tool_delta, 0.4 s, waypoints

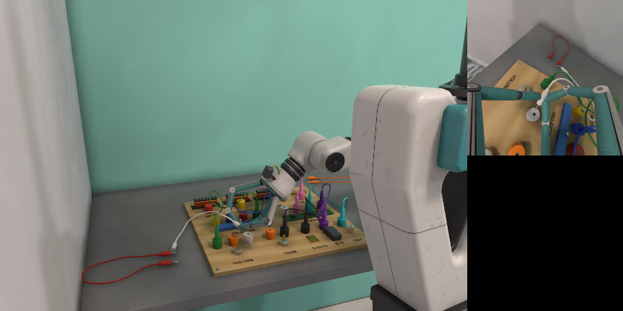R -11 472 819, -70 67 -23, -30 0 95, 4, tips 0 -14 166, 5 3 166, -4 3 166. Base. Camera 516, 0 31 95, 100 1 0

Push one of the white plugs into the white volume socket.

R495503503500501500502t500515493i484489488m514487489 B500500500
